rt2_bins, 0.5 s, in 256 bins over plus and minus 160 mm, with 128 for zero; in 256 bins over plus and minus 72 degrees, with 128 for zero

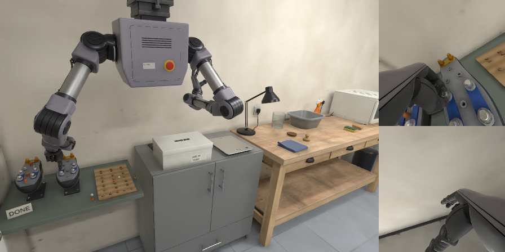R 237 -423 664, 2 -73 68, 82 40 41, 96, tips 15 -12 123, 26 105 124, 5 106 125, -16 106 122, -40 102 103. L 245 445 190, 0 1 -100, -99 -15 0, 3, tips 14 -33 124, 21 -58 125, 5 -45 63, -12 -42 56, -28 -39 51. Base. Camera -971 302 813, 83 -43 -34, -45 -89 3

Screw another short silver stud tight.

0 128 128 128 128 128 128 0 128 128 128 128 128 128 128 128 128 128 128 128 128 128 128 129 127 127 128 129 58 255 128 128 128 128 128 128 128 128 127 128 127 127 128 127 127 128 128 128
